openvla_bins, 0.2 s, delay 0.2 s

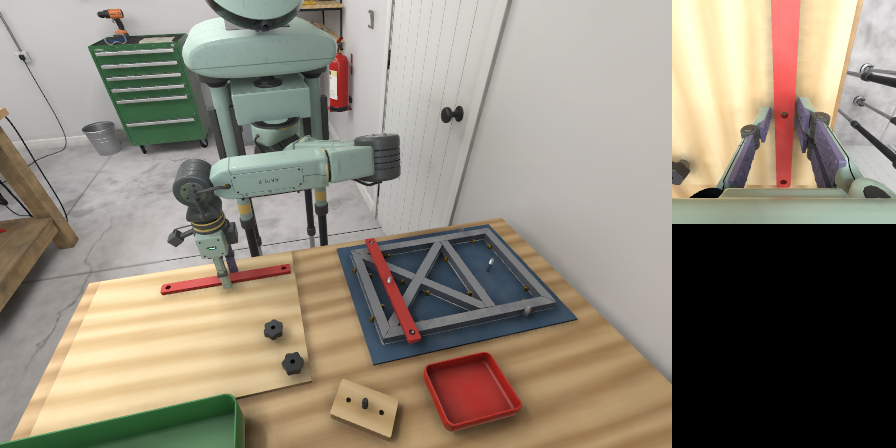R -252 116 737, 2 78 63, -22 -61 76, 33. Base. Camera 1428, -2 -78 -63

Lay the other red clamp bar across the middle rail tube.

128 128 128 128 128 128 0 128 128 128
